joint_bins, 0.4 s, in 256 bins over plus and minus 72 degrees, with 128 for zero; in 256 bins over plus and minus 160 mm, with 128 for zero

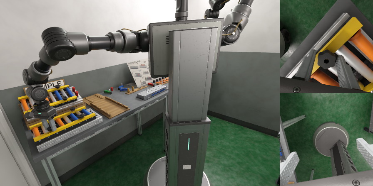R joints 169 33 -147 144 -44 37 -138, 317 -284 423, 0 0 -100, -62 -78 0, 110. L joints 81 135 -124 80 -51 13 19, -131 739 98, 0 0 -100, 32 95 0, 39. Torso joints 809. Base. Camera -768 235 525, 93 1 -38, -2 -100 -7

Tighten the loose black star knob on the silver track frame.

130 128 128 127 128 131 127 255 140 134 142 125 107 117 205 89 122 128 128 128
